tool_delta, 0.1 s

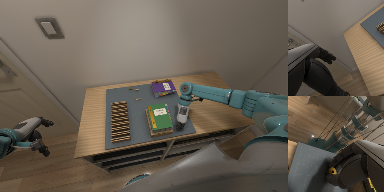R 209 632 308, 0 100 1, -33 1 -94, 14, tips 16 32 124, 23 62 125, 7 61 126. L -357 428 155, 0 100 0, 39 0 -92, 96, tips 15 12 123, 21 -106 124, 4 -106 125. Base. Head -23 50. Camera 664, 0 77 64, 100 0 0

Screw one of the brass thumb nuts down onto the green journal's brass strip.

R500500495500500500486t500510497i499497499m500494497 B500500500 E500500
